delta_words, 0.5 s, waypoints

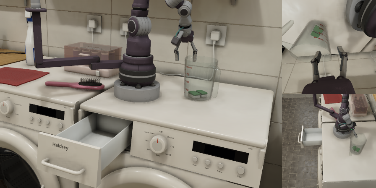R 171 221 1106, 15 90 40, -97 6 22, 50. Camera 371, 1 32 95, 100 -4 0

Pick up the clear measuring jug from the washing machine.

R right 1 down 24 away 7 tipaway 0
